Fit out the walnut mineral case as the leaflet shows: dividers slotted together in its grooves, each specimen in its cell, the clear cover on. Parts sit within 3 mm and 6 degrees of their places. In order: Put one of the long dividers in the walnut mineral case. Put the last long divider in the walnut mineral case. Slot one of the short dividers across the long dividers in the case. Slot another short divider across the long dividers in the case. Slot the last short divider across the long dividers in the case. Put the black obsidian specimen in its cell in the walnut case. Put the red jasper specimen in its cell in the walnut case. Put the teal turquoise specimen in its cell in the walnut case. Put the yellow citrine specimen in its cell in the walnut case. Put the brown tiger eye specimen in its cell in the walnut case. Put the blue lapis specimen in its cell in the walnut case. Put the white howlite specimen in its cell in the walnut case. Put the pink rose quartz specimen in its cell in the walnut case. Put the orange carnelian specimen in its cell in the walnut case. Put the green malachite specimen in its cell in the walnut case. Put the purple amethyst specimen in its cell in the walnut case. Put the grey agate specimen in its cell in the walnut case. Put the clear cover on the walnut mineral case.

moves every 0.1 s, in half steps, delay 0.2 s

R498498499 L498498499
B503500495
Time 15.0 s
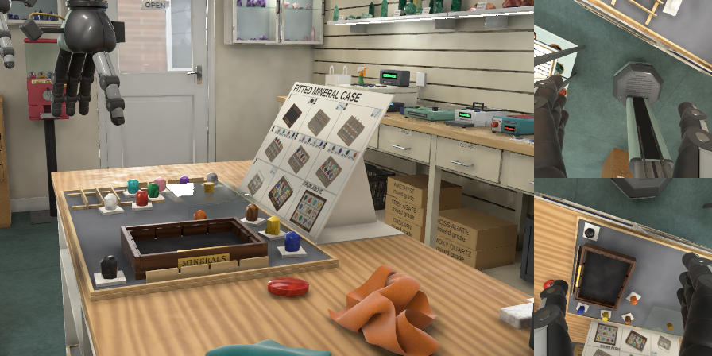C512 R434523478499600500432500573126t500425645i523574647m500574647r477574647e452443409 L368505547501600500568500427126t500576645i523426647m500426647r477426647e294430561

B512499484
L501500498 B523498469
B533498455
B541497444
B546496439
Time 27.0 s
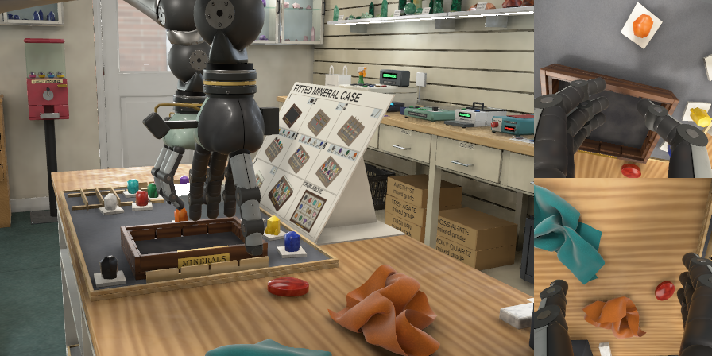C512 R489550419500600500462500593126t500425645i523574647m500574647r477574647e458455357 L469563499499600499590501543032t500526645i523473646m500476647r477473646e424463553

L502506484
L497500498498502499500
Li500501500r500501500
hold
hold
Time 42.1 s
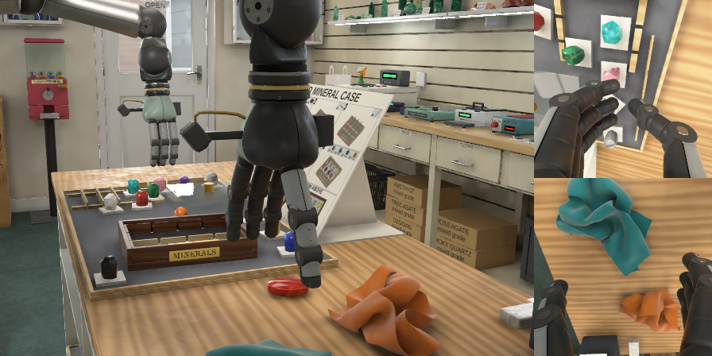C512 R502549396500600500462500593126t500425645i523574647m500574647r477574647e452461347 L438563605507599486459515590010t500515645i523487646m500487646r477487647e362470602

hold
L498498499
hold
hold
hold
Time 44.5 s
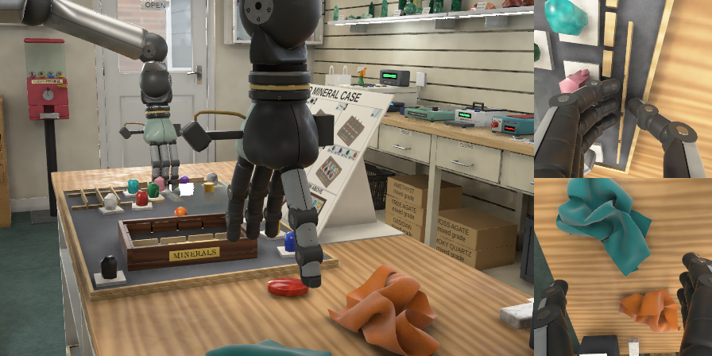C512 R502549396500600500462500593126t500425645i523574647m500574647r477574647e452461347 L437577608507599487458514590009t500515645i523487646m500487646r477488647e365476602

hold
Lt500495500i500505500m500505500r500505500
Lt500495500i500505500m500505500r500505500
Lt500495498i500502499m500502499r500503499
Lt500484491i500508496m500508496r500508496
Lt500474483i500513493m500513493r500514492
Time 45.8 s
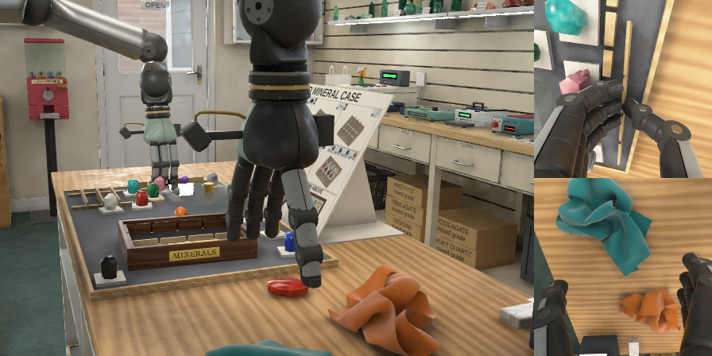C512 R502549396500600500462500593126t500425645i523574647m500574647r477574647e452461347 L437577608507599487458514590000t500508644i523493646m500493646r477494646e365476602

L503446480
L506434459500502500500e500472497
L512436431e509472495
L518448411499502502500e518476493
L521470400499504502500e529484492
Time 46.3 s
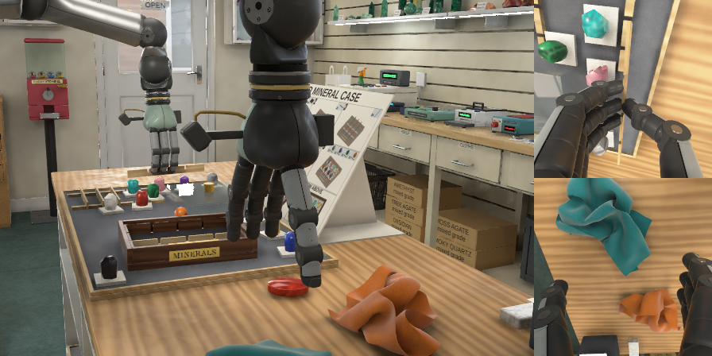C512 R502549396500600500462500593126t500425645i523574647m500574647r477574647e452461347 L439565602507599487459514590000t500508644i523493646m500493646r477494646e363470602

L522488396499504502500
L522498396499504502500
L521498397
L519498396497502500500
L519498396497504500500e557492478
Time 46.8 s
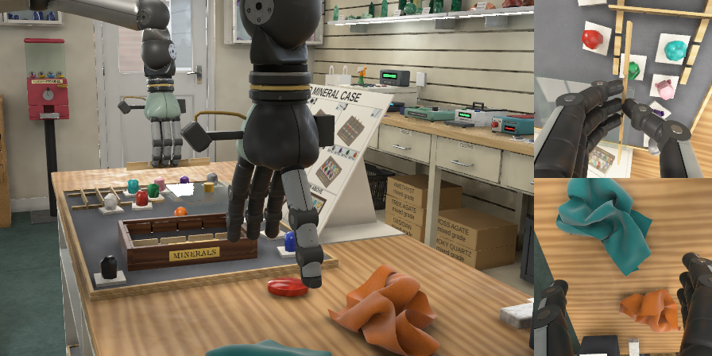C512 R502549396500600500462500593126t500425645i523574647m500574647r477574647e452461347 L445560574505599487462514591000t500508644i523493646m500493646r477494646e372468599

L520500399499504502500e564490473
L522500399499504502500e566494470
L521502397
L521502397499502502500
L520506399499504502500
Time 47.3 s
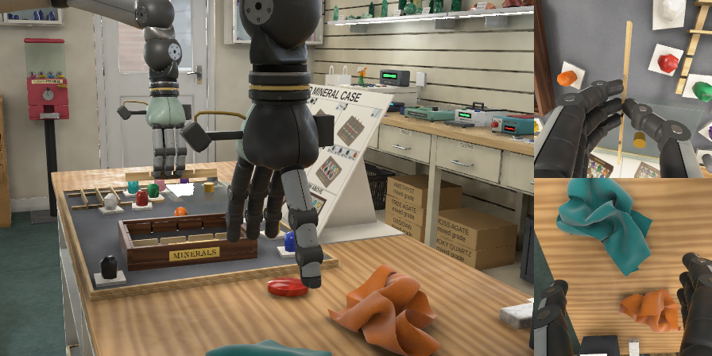C512 R502549396500600500462500593126t500425645i523574647m500574647r477574647e452461347 L451560545504599486464515592000t500508644i523493646m500493646r477494646e389467591

L521510397t500474484i500517491
L521514400498502499500e569508447
L521514400497504500500e568508441
L519512403e564510436
L517512409500504500500e556512440
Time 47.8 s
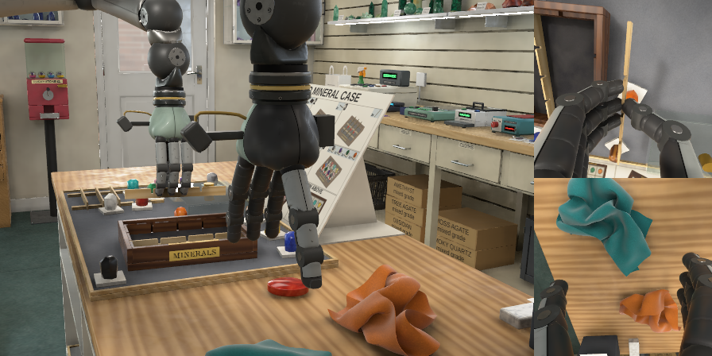C512 R502549396500600500462500593126t500425645i523574647m500574647r477574647e452461347 L458563517502599485466515593000t500508644i523493646m500493646r477494646e409468577

L513508434e542512449
L508504460e524506468
L502500484
L498498496498500499500
hold
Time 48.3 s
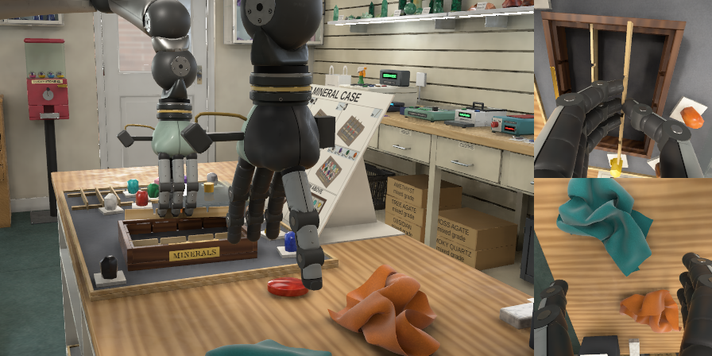C512 R502549396500600500462500593126t500425645i523574647m500574647r477574647e452461347 L462566498501599485468515594000t500508644i523493646m500493646r477494646e419470566

hold
hold
hold
L498500503
L496498505
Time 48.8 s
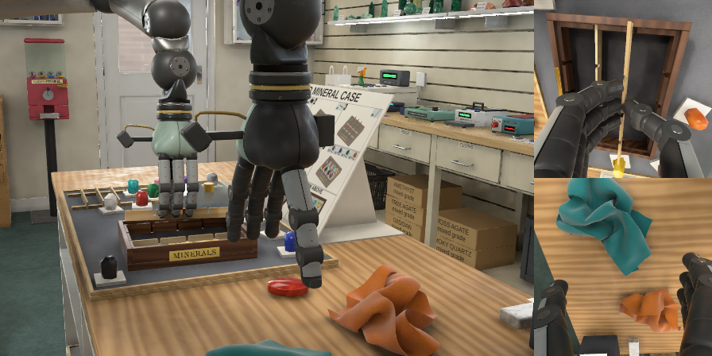C512 R502549396500600500462500593126t500425645i523574647m500574647r477574647e452461347 L462565498501599484468515594000t500508644i523493646m500493646r477494646e419470566

hold
hold
hold
L497506500
L498512503498502499500
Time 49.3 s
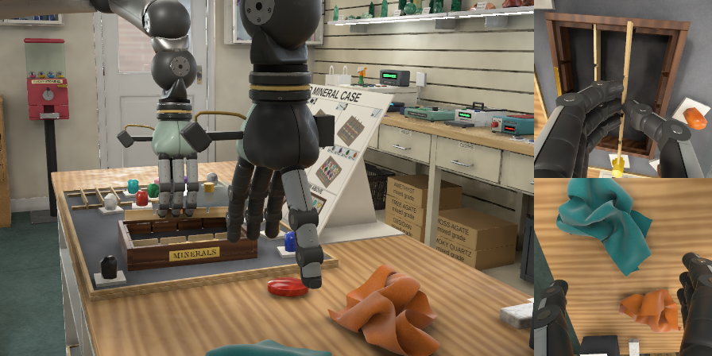C512 R502549396500600500462500593126t500425645i523574647m500574647r477574647e452461347 L462565498501599484468515594000t500508644i523493646m500493646r477494646e418470566

L498512503
L498508503
L499504502
L500502500
L499502502500500497500
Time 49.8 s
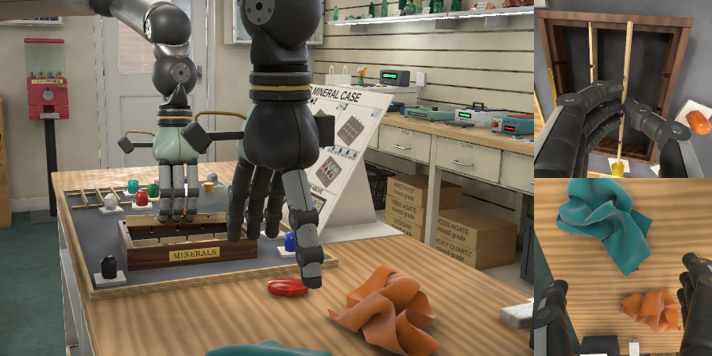C512 R502549396500600500462500593126t500425645i523574647m500574647r477574647e452461347 L462568498502599484469516594000t500508644i523493646m500493646r477494646e418472567

L497504500501500496500
L497508500502500494500
L497512500502500494500
L496516502
L496518502
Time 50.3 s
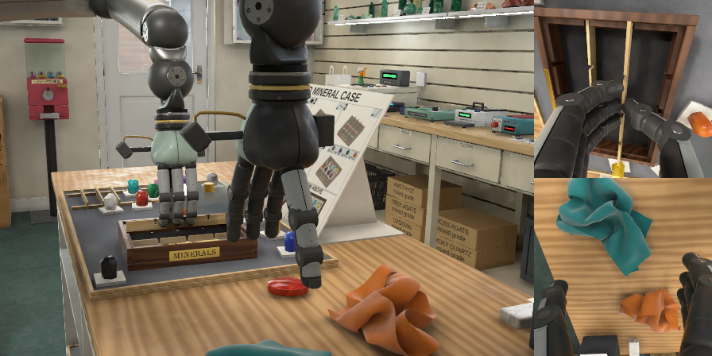C512 R502549396500600500462500593126t500425645i523574647m500574647r477574647e452461347 L462571498506599485470516594000t500508644i523493646m500493646r477494646e418473567

L497516500
L497514500
hold
hold
hold
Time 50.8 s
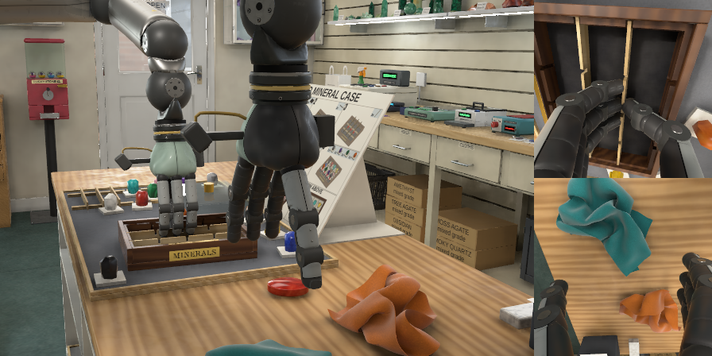C512 R502549396500600500462500593126t500425645i523574647m500574647r477574647e452461347 L462574498506599485470516594000t500508644i523493646m500493646r477494646e419476567

Lt500486493i500509496m500509496r500509496
Lt500500499i500501500m500501500r500501500
Lt500501500i500499500m500499500r500499500
hold
Lt500500499i500499500m500499500r500499500
Li500499500m500499500r500499500
Lt500502500i500497500m500497500r500497500
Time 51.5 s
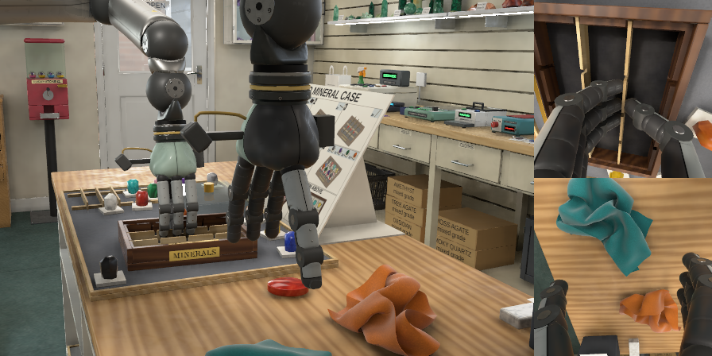C512 R502549396500600500462500593126t500425645i523574647m500574647r477574647e452461347 L462574498506599485470516594001t500510644i523491646m500491646r477492647e419476567

Lt500502500
hold
Lt500502501i500498500m500498500r500498500
L496490502t500502501r500498500
L496476502
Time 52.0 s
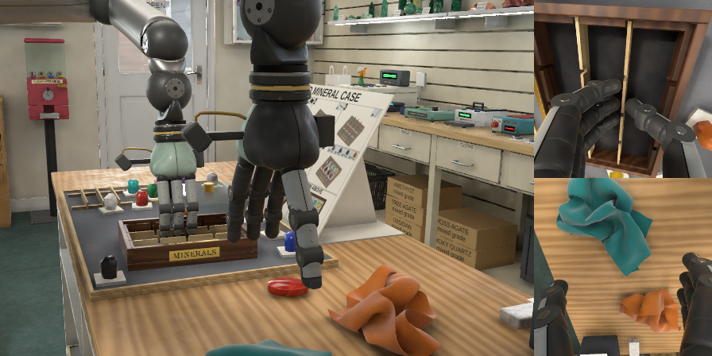C512 R502549396500600500462500593126t500425645i523574647m500574647r477574647e452461347 L462574498506599485470516594006t500512644i523488646m500489646r477489647e419476567

L491458511500506500500m500499500
L478444529500516500500t500501500e476460525
L463446552500528500500e459458544
L446466574500540500500t500501500e443470557
L437486585500546500500e435482561
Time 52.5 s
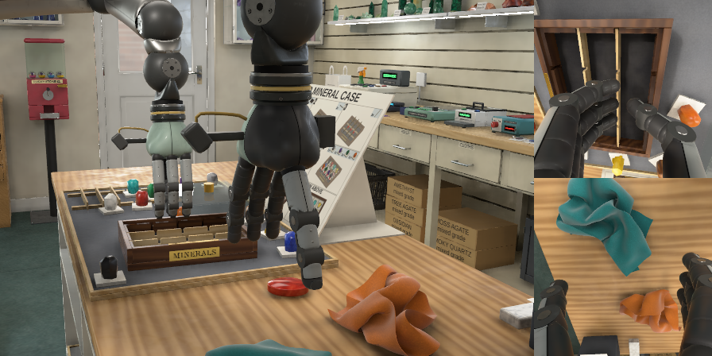C512 R502549396500600500462500593126t500425645i523574647m500574647r477574647e452461347 L457563504504599484482516597009t500514645i523487646m500487646r477487647e413468573

L435494591502550501500e433488557
L436496590502550501500e433490552
L435500591500552503500e428486548
L435500591499552502500
L435498588500550500500
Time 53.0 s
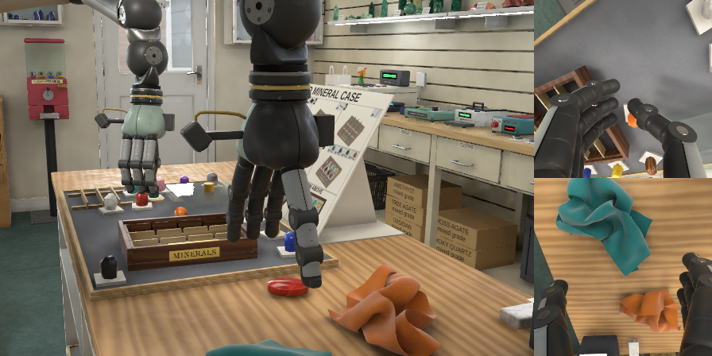C512 R502549396500600500462500593126t500425645i523574647m500574647r477574647e452461347 L439562532496599485532515593009t500514645i523487646m500487646r477487647e393464589

L433498590501550498500
L433502590502552501500
L435504591502552501500e428498525
L436504590500552500500
L436506587501550498500
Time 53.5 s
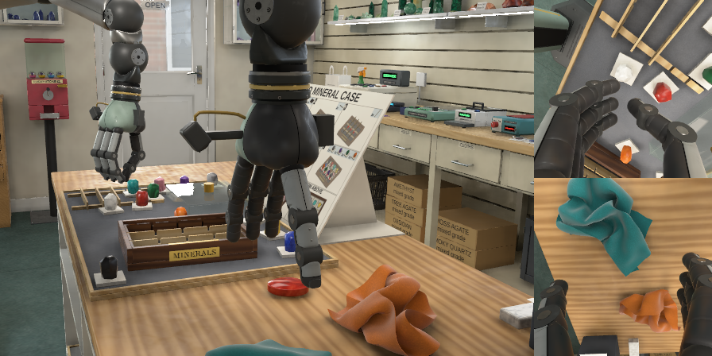C512 R502549396500600500462500593126t500425645i523574647m500574647r477574647e451461347 L421562557490599489572514568009t500514645i523487646m500487646r477487647e370464599

L438506584503548500500
L449504569503542500500
L465504549502530501500
L482500527502516501500
L493500510
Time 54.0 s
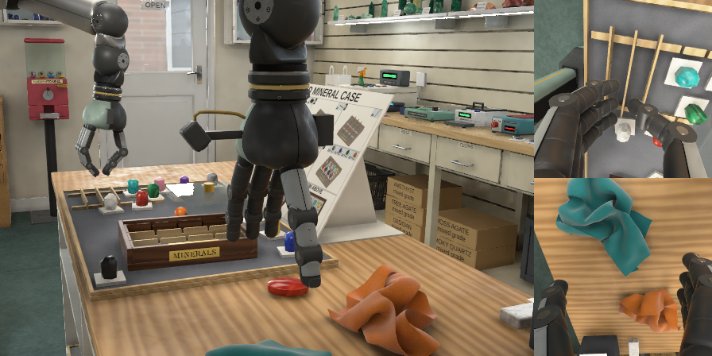C512 R502549396500600500462500593126t500425645i523574647m500574647r477574647e452461347 L409564575488599494591514539009t500514645i523487646m500487646r477487647e352468602

hold
L498498499500500500500
hold
R497498500
L497506500e506494499
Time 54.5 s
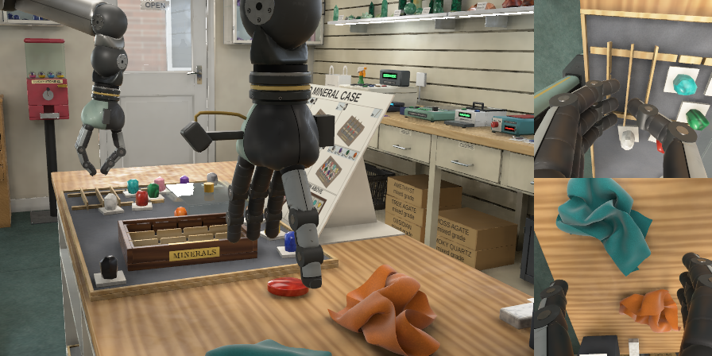C512 R502549396500600500462500593126t500425645i523574647m500574647r477574647e452461347 L408564577487599494592514537009t500514645i523487646m500487646r477487647e351468603

L497518500
L499528502501500498500
L498538503
L497540500
L498534499
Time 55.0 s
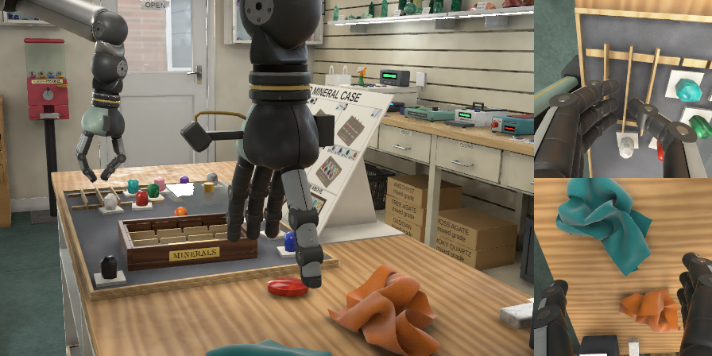C512 R502549396500600500462500593126t500425645i523574647m500574647r477574647e452461347 L408570577487599495592514537009t500514645i523487646m500487646r477487647e353469603

L498526499
L498520499
L497512500
L497504500
hold
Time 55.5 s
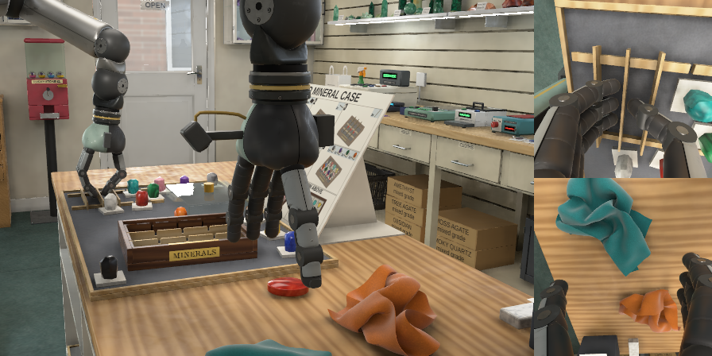C512 R502549396500600500462500593126t500425645i523574647m500574647r477574647e452461347 L408577577488599495592513537009t500514645i523487646m500487646r477487647e355472603

hold
Lt500497500i500503500m500503500r500504500
Lt500496500i500505500m500505500r500505500
Lt500496500r500505500
Lt500496500i500505500m500505500r500506500
Lt500496500i500505500m500505500
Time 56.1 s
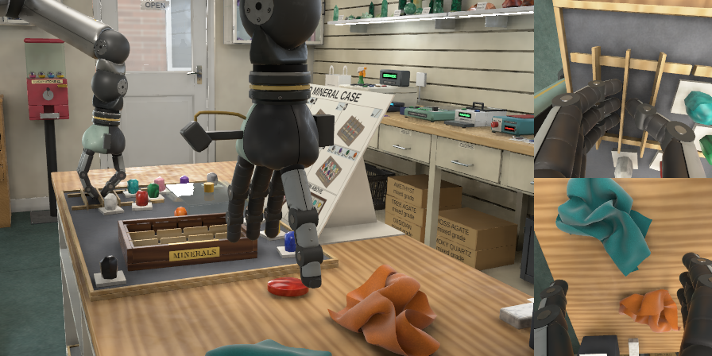C512 R502549396500600500462500593126t500425645i523574647m500574647r477574647e452461347 L408577577488599495592513537003t500511645i523491647m500491647r477491647e355472603

Lt500495498i500502499m500502499r500503499
Lt500484491i500508496m500507496r500508495
Lt500474484i500513493m500513493r500514492
Lt500472481i500515492m500515492r500516491
Lt500473483i500516492r500516492
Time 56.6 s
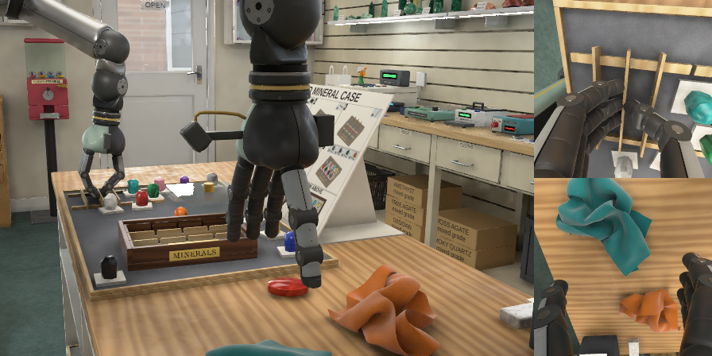C512 R502549396500600500462500593126t500425645i523574647m500574647r477574647e452461347 L408577577488599495592513537000t500509644i523494646m500494646r477494646e355472603

hold
Lm500515493
hold
L498490499
L498476499
L503456492
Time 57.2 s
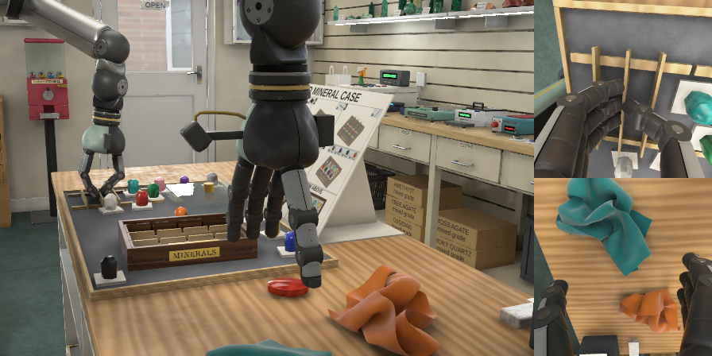C512 R502549396500600500462500593126t500425645i523574647m500574647r477574647e452461347 L408577577488599495592513537000t500508643i523494646m500494646r477494646e355472603

L510440477e512468494
L523436454502502501500e537460491
L537442432e562460485
L545460419500502503500
L547480413
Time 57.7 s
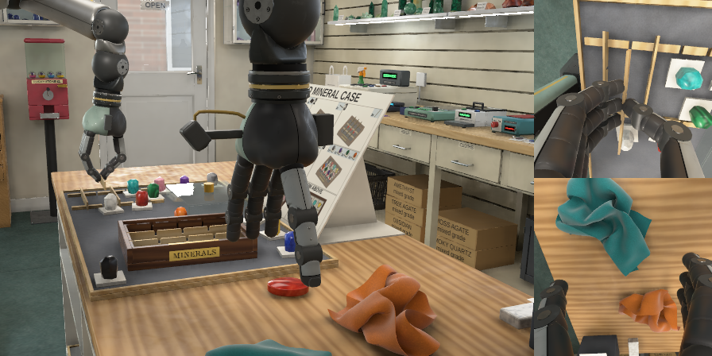C512 R502549396500600500462500593126t500425645i523574647m500574647r477574647e452461347 L412563570488599496592513536000t500508643i523494646m500494646r477494646e360464601

L544494413502502501500
L546498414
L546498414500502500500e594486453
L547500413500502500500
L547500415
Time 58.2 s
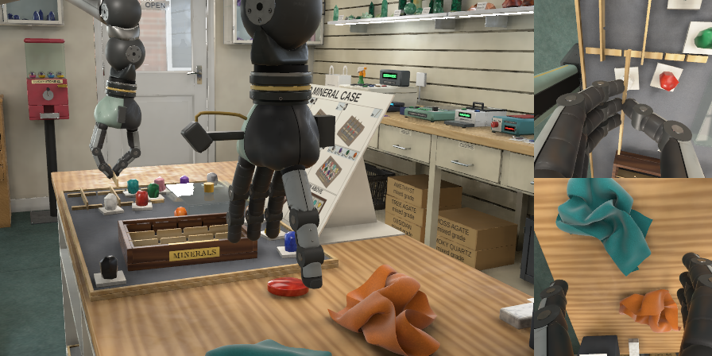C512 R502549396500600500462500593126t500425645i523574647m500574647r477574647e452461347 L425559546486599497593514535000t500508643i523494646m500494646r477494646e386459591

L549500414500502500500
L547502415
L546506414503502500500e579502427
L546510414e574506423
L547514413e568510418
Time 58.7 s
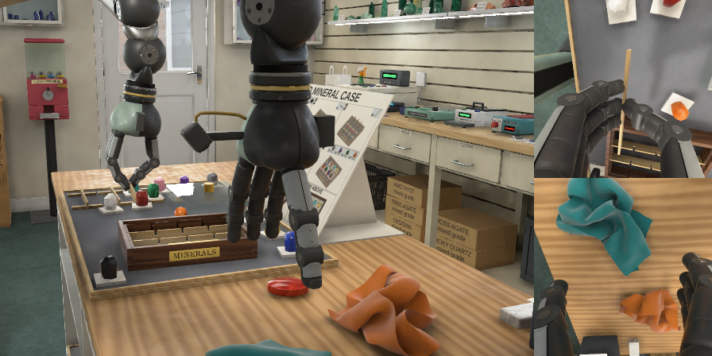C512 R502549396500600500462500593126t500425645i523574647m500574647r477574647e452461347 L439560521485599498593515533000t500508643i523494646m500494646r477494646e409459574

L547516415500502500500e561514418
L545516419
L536512434
L524506455
L512504474501500498500
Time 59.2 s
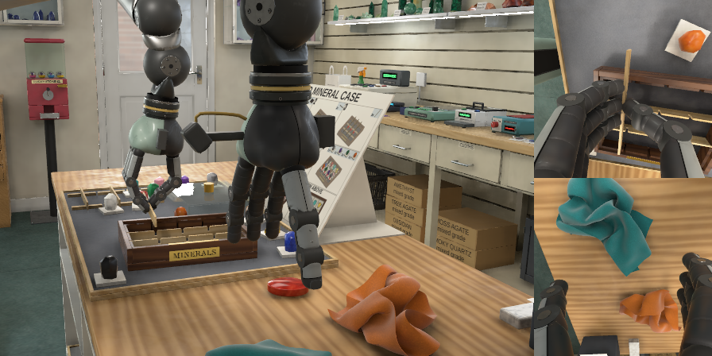C512 R503549396500600500462500593126t500425645i523574647m500574647r477574647e452461347 L452565496484599499594515532000t500508643i523494646m500494646r477494646e425462553

hold
hold
L498498503498500499500
hold
L497502500
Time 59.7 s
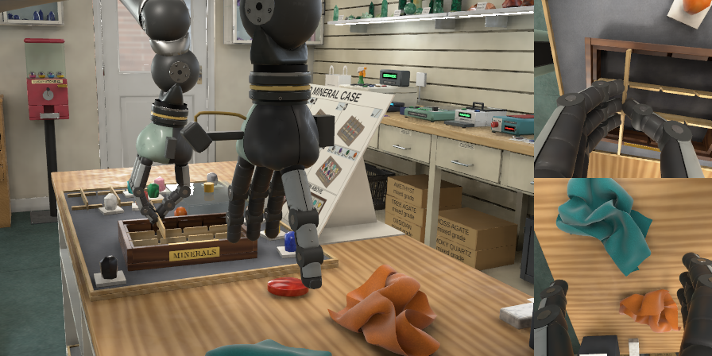C512 R502549396500600500462500593126t500425645i523574647m500574647r477574647e452461347 L454565492485599500594515532000t500508643i523494646m500494646r477494646e426463549

L497510500499500502500
L496512502
L498510503
L497506500
L497504498
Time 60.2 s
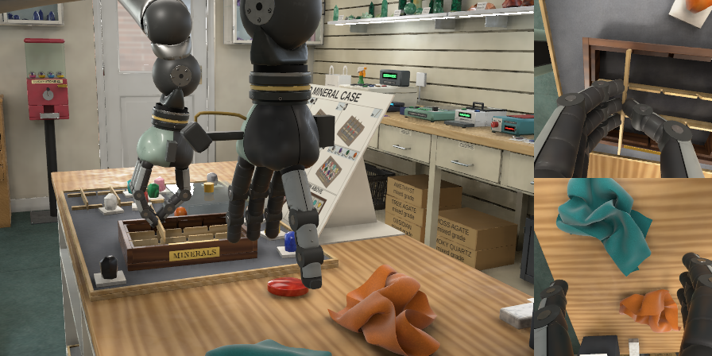C512 R502549396500600500462500593126t500425645i523574647m500574647r477574647e452461347 L454567492484599499593516532000t500508643i523494646m500494646r477494646e427465549

L497502498
L497504500496500499500t500474484i500517491r500517491
L498506503492500497500
L498508503492500497500
L496512502494500498500
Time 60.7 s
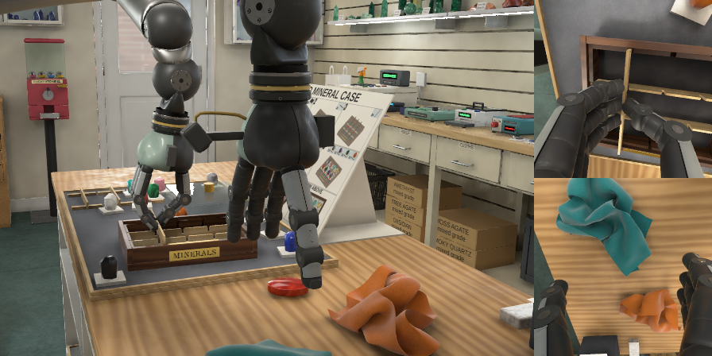C512 R502549396500600500462500593126t500425645i523574647m500574647r477574647e452461347 L454569492484599497594516532000t500508643i523494646m500494646r477494646e426466551

L496518502
L496518502
L499516502
L499510502
hold
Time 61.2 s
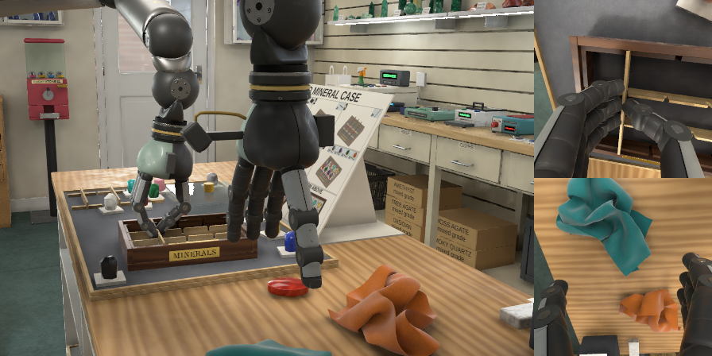C512 R502549396500600500462500593126t500425645i523574647m500574647r477574647e452461347 L454573492486599493594516531000t500508643i523494646m500494646r477494646e426470552

hold
L496500502500500500500t500480490i500513494m500512495r500513494
Lt500493497i500504498m500504498r500505498
Lt500501500i500499500m500499500r500499500
hold
